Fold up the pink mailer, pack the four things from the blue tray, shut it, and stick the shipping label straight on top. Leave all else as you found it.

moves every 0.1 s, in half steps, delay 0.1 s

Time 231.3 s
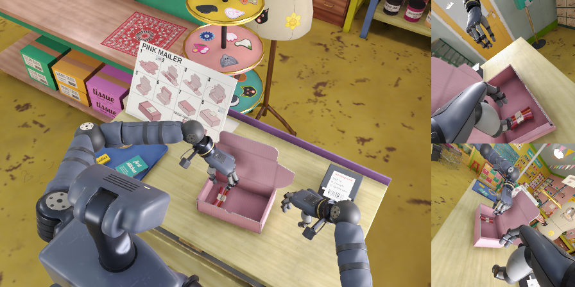C550 R562792427489598514441483579046t515517624i524577625m506578625r490540566l478539559e582761326 L507805467500600500406500535031t515476624i523431625m506430625r490459565l478461559e408762475

L407474526498468500500e399474491
L400490531498466500500e393482482
L398498537500466502500e393484473
L401502543500466502500e403484468
L404504548500466500500e406480462
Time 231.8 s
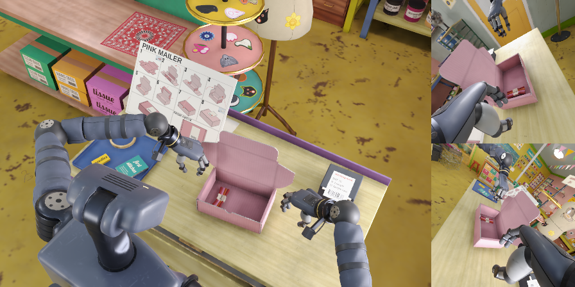C550 R561791428489598514441483579046t515517624i524577625m506578625r490540566l478539559e582761326 L482800476500600500400500505031t515476624i524431625m506430625r490460566l478461559e382755472

L408506553500468500500
L409506560500468502500
L410508562500468502500
L412508563500468500500
L412508563500468500500
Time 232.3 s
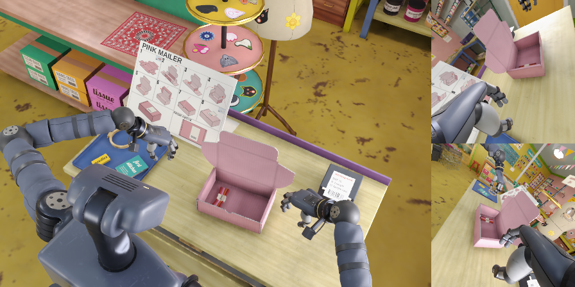C550 R562791428489598514441483579046t515517624i524577625m506578625r490540566l478539559e582761326 L457802491500600500403500474031t515476624i524431625m506430625r490460566l478461559e360751461

L412506563500468500500
L413508561500468500500
L413508561500468500500
L411514560500468502500
L413520559501468502500
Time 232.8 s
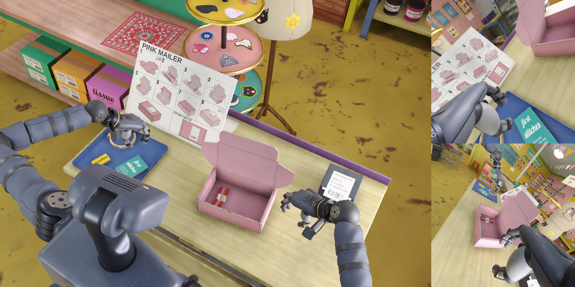C550 R562791428489598514441483579046t515517624i524577625m506578625r490540566l478539559e582761326 L432804508501600499416500446031t515476624i524431625m506430625r490460566l478461559e348746451

L416532555502466500500
L421542551502464499500
L427556544502462499500
L435560537502464500500
L462538521502478500500
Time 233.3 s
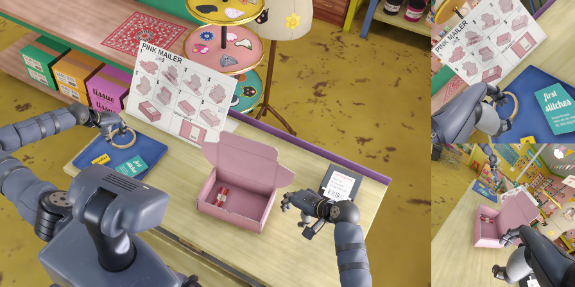C550 R562791428489598514441483579046t515517624i524577625m506578625r490540566l478539559e582761326 L411815522501600501439501421031t515476624i524431625m506430625r490460566l478461559e344745446

L488512507
hold
hold
hold
hold
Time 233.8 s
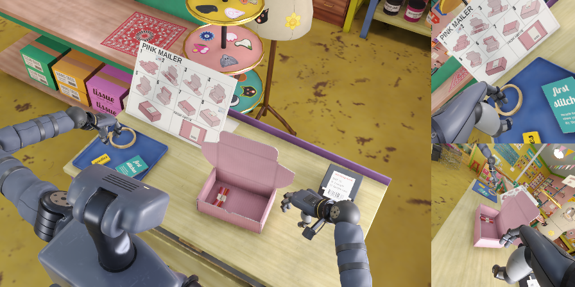C550 R562791427489598514441483579046t515517624i524577625m506578625r490540566l478539559e582761326 L408819524501600501444502417031t515476624i524431625m506430625r490460566l478461559e344745446

L501520502t500498500m500501500
L505538505t500492499i500503500m500504499r500500499l500500499
L503540503t500498500i500501500m500502500r499500500l501500500
L500532502t500492498i499505499m500505498r500500499l501500499
L500522500t500502500i500501500m500499500r500500501l500500501
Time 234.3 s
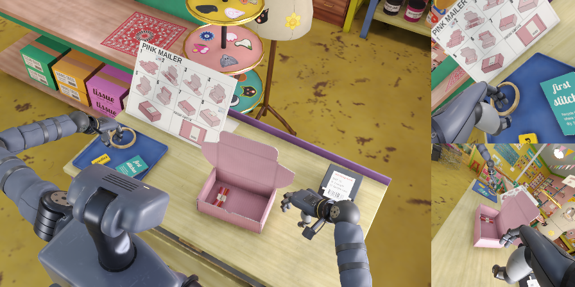C550 R562791428489599514441483579046t515517624i524577625m506578625r490540566l478539559e582761326 L408826525501600501443501418024t515472624i524432625m506433625r490460565l479461559e346747448

L500512500m500499500
L500506500i501498501l500500501
Lt500502501
hold
Lt499502501
Lt500498501i500505500m500503501
Lt500496501i500506500m500504501
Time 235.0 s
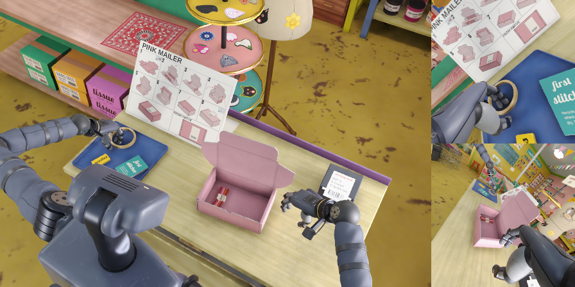C550 R562791427489598514441483579046t515517624i524577625m506578625r490540566l478539559e582761326 L408828525501600501443502418025t515472624i524433626m506433625r490460566l479461560e346748449

Lt500495500i500506500m500505500
Lt500493500i500506500m500506500
L500504500t500493499i500506499m500506499
Lt500493500i500506500m500505500
Lt500493499i500506500m500505500
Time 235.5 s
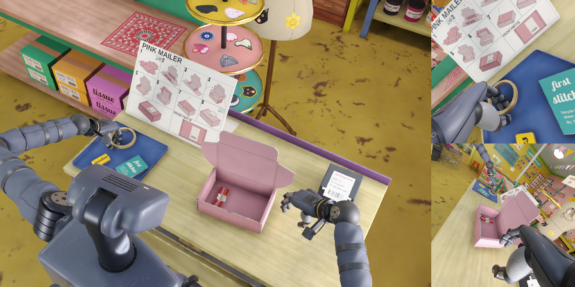C550 R562791427489598514441483579046t515517624i524577625m506578625r490540566l478539559e582761326 L408828525501600501443501418011t515467625i524441626m506440625r490460566l479461560e346748449

Lt500494499i499505500m500505500
Lt500498499i499502499m500505500
Lt500493498i499503499m500502499
Lt501486496i499506498m500504498r500500498l500500498
Lt502480493i498508497m500506496r500500497l501500497
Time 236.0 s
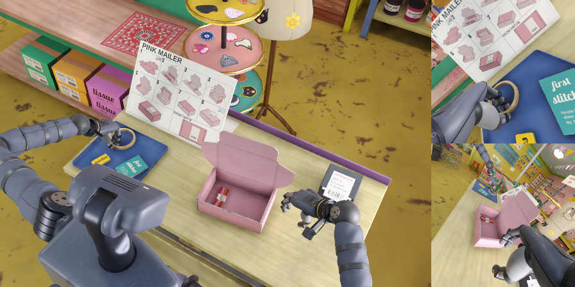C550 R562791427489598514441483579046t515517624i524577625m506578625r490540566l478539559e582761326 L408828525501600501443502418005t515465625i524446626m506445626r490460566l479461560e346748449

Lt502480493i498509497m499507496
L500500500t502480493i498510497m499508496r500500497l501499497
L500494500i498510496r500500497
L500484500l500500498
L500472500r500500497l500500498
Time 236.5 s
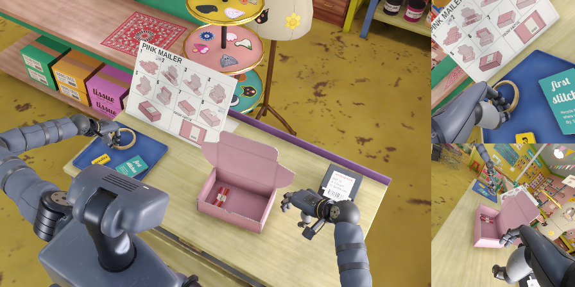C550 R562791428489598514441483579046t515517624i524577625m506578625r490540566l478539559e582761326 L408827525501600501443501418002t515463625i524447626m506445625r490460562l479460556e346748449

L500458500498500501500
L500452500r500499497l500499498
L500468500
hold
Lr500499498l500499498
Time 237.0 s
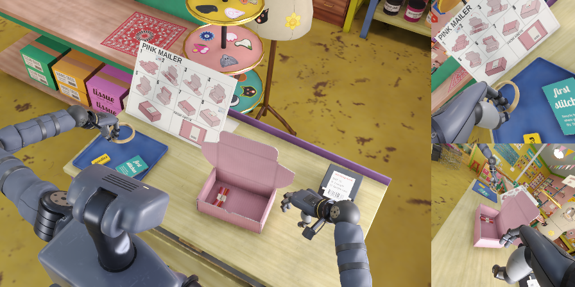C550 R562791427489598514441483579046t515517624i524577625m506578625r490540566l478539559e582761326 L408818525500600500443500418002t515463625i524447626m506445625r490459558l479460553e345746447

hold
L505496497500502500500
L529472482500516500500r499499499
L555446468500530500500
L570442458500536500500
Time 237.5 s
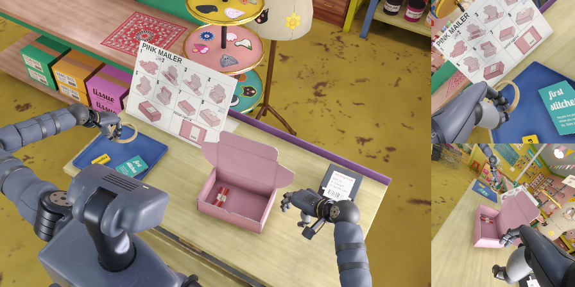C550 R561791428489599514441483579046t515517624i524577625m506578625r490540566l478539559e582761326 L414812521500600500434500425002t515463625i524447626m506445625r490458556l478459551e345745447

L576452451500536500500
L579466446498534500500
L584478445498534500500e517504523
L585488441500532500500
L587492439500532500500
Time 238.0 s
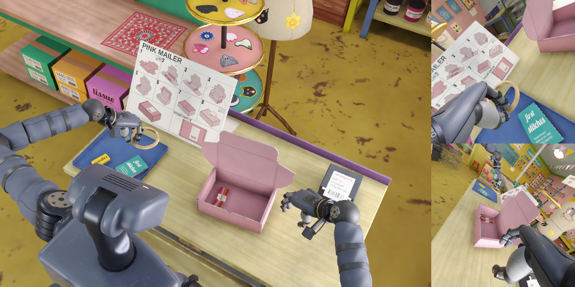C550 R561791428489599514441483579046t515517624i524577625m506578625r490540566l478539559e582760326 L434804508500600500415500447002t515463625i524447626m506445625r490458556l478459551e347746450

L586496437498530500500
L585494439498530500500
L585494439500532500500
L585494439500532498500e551514537
L585494439500530498500e558510539
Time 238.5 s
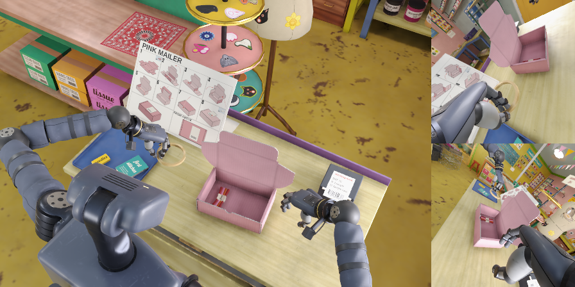C550 R562791428489599514441483579046t515517624i524577625m506578625r490540566l478539559e582760326 L457803491500600500403500474002t515463625i524447626m506445625r490458556l478459551e357751459

L585494439500530500500
L587496439498532500500
L590496444498532500500
L592496453500530498500
L595498458500526498500
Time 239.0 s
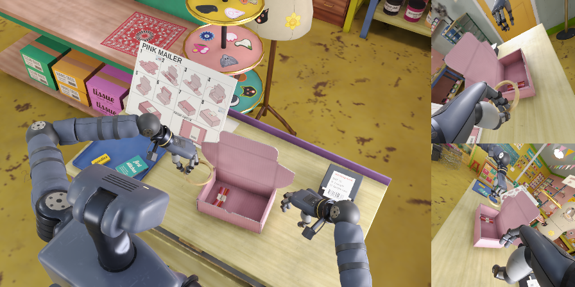C550 R562791428489599514441483579046t515517624i524577625m506578625r490540566l478539559e582761326 L481801475500600499400500504002t515463625i524447626m506445625r490458556l478459551e376755469

L598500463500526500500t503481493i498509497m499509495r500499500e603512526
L601502467500526500500e606506520
L602504472500526498500
L596512472500526498500
L582536475500522500500
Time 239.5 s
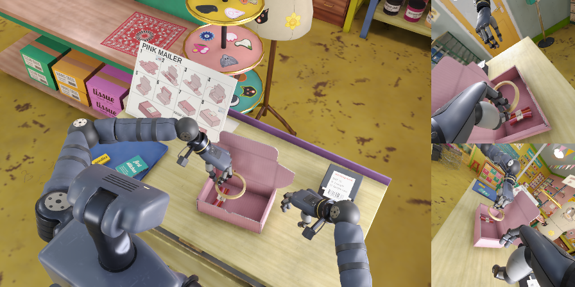C550 R562791428489599514441483579046t515517624i524577625m506578625r490540566l478539559e582761326 L508802466500600500404500528002t515463625i525447626m506445625r490457556l478459551e404758476

L563564481500516500500
L536588488500508498500
L511596497e512540486
L498578500e500530490
L498550501
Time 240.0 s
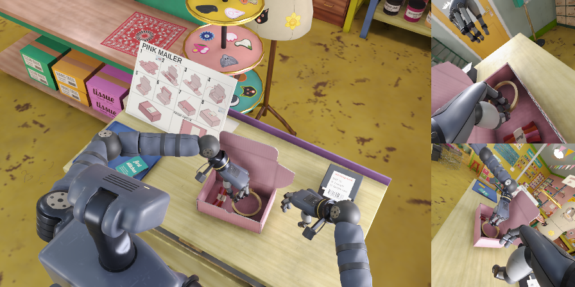C550 R562791428489598514441483579046t515517624i524577625m506578625r490540566l478539559e582761326 L520822463500600500408500538002t515463625i525447626m506445625r490457556l478459551e420768472

L498530500
L500520500
hold
hold
L498502500
hold
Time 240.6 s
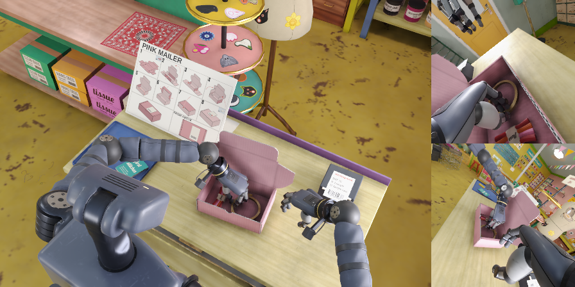C550 R562791427489598514441483579046t515517624i524577625m506578625r490540566l478539559e582761326 L520828463500600500407501538002t515463625i525447626m506445625r490457556l478459551e420771471

Lt502485495i497507497m500506497
L500502500t501495499i499502499m500502499
L500500500t500501500i500499500m500499500
Lt500502500i501498500m500498500
Lt500503500i500497500m500497500
L500498500t500504500i500496500m500496500
L500492500t500512499i500486500m500489500r500502503l500500503
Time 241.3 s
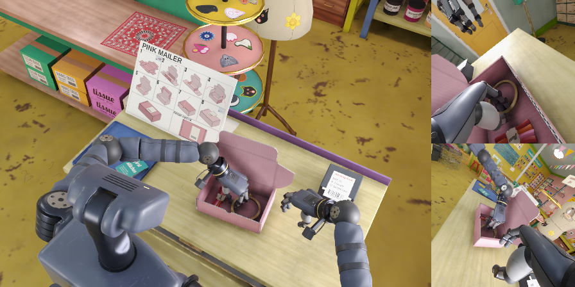C550 R562791428489598514441483579046t515517624i524577625m506578625r490540566l478539559e582761326 L520828463500600500407500538009t515466625i525443626m506441625r490457556l478459551e420771471

L500476500t500519499i499485500m500481500r500502506l500501503
L500454500t500523499i499481500m500476500r500500505l501502506
L500428500t500525500i499474500m500474500r500500503l500501504
L493408502i500478499m500483500r500500502l500500503
L473406510500494500500r500500502l500500502
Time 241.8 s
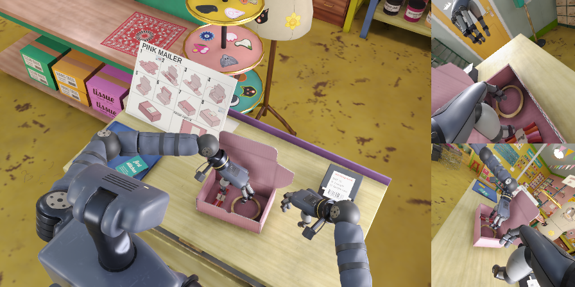C550 R562791428489598514441483579046t515517624i524577625m506578625r490540566l478539559e582761326 L520816463500600500407501538066t515494625i524415627m506412626r490458562l478460557e419767473

L449418514500488502500r500500502e449456516
L424446522500482502500r500500502e421464511
L407474526500476500500l501500501e403478503
L400490529500474500500r500500501e392486494
L400496531498474500500r500501501e392486486
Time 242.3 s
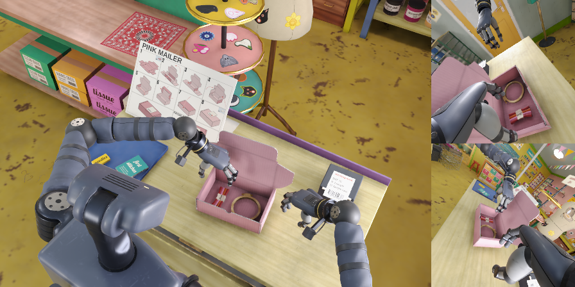C550 R562791428489598514441483579046t515517624i524577625m506578625r490540566l478539559e582761326 L502800468500600500403500523079t515500624i524406625m506407626r490459565l479460559e402758476

L402498531500474500500l500501501e394486478
L402500531500474502500r500501501
L401504533500476502500
L403504536500476500500
L403506536500476500500
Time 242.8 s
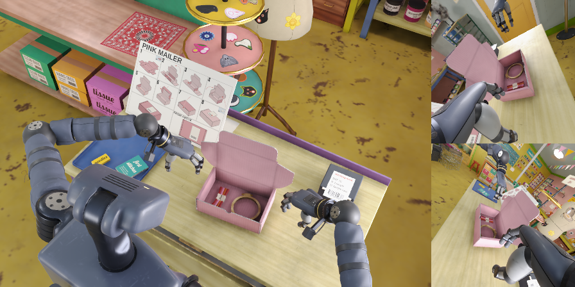C550 R562791428489598514441483579046t515517624i524577625m506578625r490540566l478539559e582761326 L474800477500600500400500498079t515500624i524406625m506407626r490460566l478461560e374754469

L403506536500478502500
L402506537500478502500
L404508538500476500500
L404508536500476500500
L403506536500478500500
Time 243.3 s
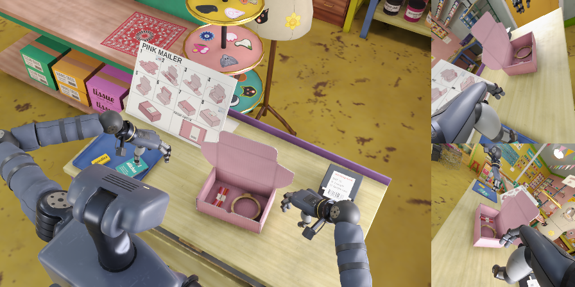C550 R562791428489598514441483579046t515517624i524577625m506578625r490540566l478539559e582761326 L448802487500600500403501476079t515500624i524406625m506407626r490460566l478461560e352748455

L402508537500478502500
L404508538500476502500
L404512536500476500500
L405520534500476500500
L407532535500474500500
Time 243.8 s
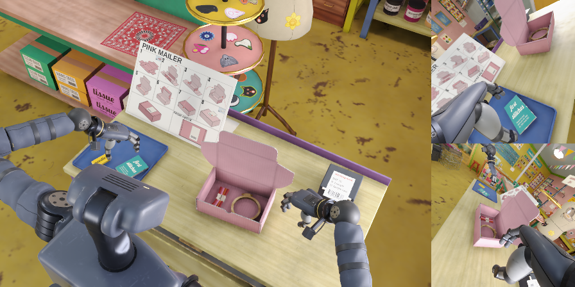C550 R562791428489598514441483579046t515517624i524577625m506578625r490540566l478539559e582761326 L421805497500600500411500455079t515500624i524406625m506407626r490460566l478461560e340740440

L412544532500474500500e482488471
L419556527500472498500e490496481
L428560523502474499500
L456540512502484500500
L484512504
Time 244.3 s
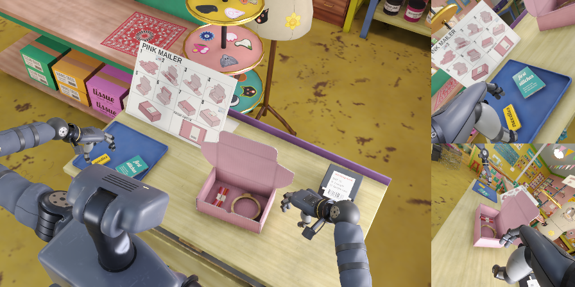C550 R561791428489599514441483579046t515517624i524577625m506578625r490540566l478539559e582761326 L399819505502600501424502435079t515500624i524406625m506407626r490460566l478461560e335737433

hold
hold
L502500499
hold
L501510502m500499500
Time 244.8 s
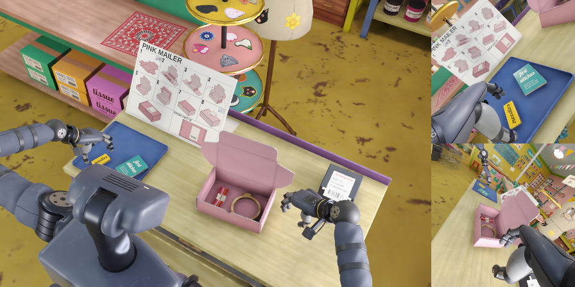C550 R562791428489598514441483579046t515517624i524577625m506578625r490540566l478539559e582761326 L399819505501600501424502435079t515500624i524406625m506407626r490460566l478461560e335737433

L502528507
L500540506500502500500
L500538502
L500526502
L500516498
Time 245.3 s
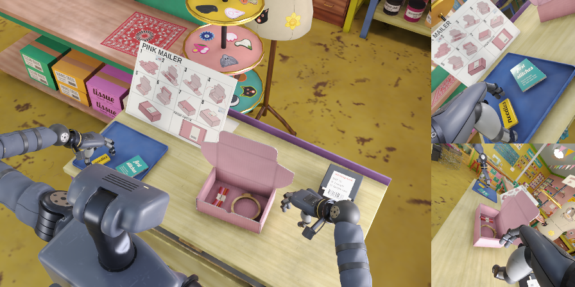C550 R562791428489599514441483579046t515517624i524577625m506578625r490540566l478539559e582761326 L399826506501600501424501435079t515500624i524406625m506406626r490460566l478461560e337739436

L500510498
hold
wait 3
Lt500496500i500505500m500504500
Lt500495500i500506500m500505500
Li500506500
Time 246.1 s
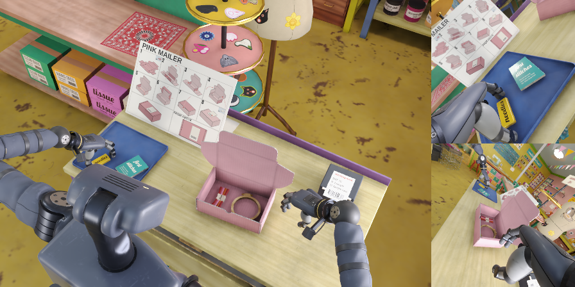C550 R562791427489598514441483579046t515517624i524577625m506578625r490540566l478539559e582761326 L399828506501600501424502435078t515500624i524407625m506406625r490460566l478461560e338740437

Lt500495500i500506500m500505500
Lt500495500i500506500m500505500
Lt500495500i500506500m500505500
Lt500495500i500505500m500505500
Lt500495500i500505500m500505500
